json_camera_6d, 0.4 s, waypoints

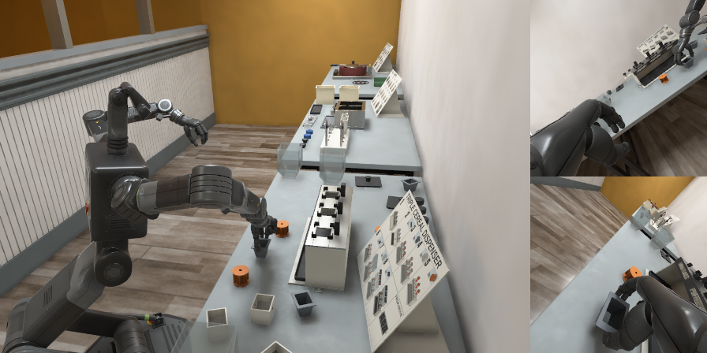R -13 229 1407, 5 91 41, 27 -41 87, 64, tips 15 6 124, 24 85 125, 6 85 125, -10 41 59, -21 40 53. L -299 -155 1844, 35 90 24, -89 24 40, 23, tips 15 -27 125, 23 -66 125, 6 -66 125, -10 -41 66, -22 -39 59. Base. Camera 831, -4 -92 -40
{"right": {"position": [-0.013, 0.229, 1.407], "rotation": [-0.962, -0.071, 0.265, 0.270, -0.406, 0.873], "gripper": 0.064, "thumb": [0.015, 0.006, 0.124], "index": [0.024, 0.085, 0.125], "middle": [0.006, 0.085, 0.125], "ring": [-0.010, 0.041, 0.059], "little": [-0.021, 0.040, 0.053]}, "left": {"position": [-0.299, -0.155, 1.844], "rotation": [-0.298, 0.356, -0.886, -0.887, 0.240, 0.395], "gripper": 0.023, "thumb": [0.015, -0.027, 0.125], "index": [0.023, -0.066, 0.125], "middle": [0.006, -0.066, 0.125], "ring": [-0.010, -0.041, 0.066], "little": [-0.022, -0.039, 0.059]}, "base": [0.000, 0.000, 0.000]}

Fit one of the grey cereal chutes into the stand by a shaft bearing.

{"right": {"position": [0.009, 0.149, 1.388], "rotation": [-0.963, -0.069, 0.261, 0.266, -0.407, 0.874], "gripper": 0.050, "thumb": [0.015, 0.012, 0.125], "index": [0.024, 0.081, 0.125], "middle": [0.006, 0.082, 0.125], "ring": [-0.010, 0.041, 0.059], "little": [-0.021, 0.041, 0.052]}, "left": {"position": [-0.299, -0.156, 1.843], "rotation": [-0.298, 0.356, -0.886, -0.886, 0.241, 0.395], "gripper": 0.023, "thumb": [0.015, -0.028, 0.125], "index": [0.023, -0.066, 0.126], "middle": [0.006, -0.066, 0.125], "ring": [-0.010, -0.041, 0.065], "little": [-0.022, -0.039, 0.059]}, "base": [0.000, 0.000, 0.000]}
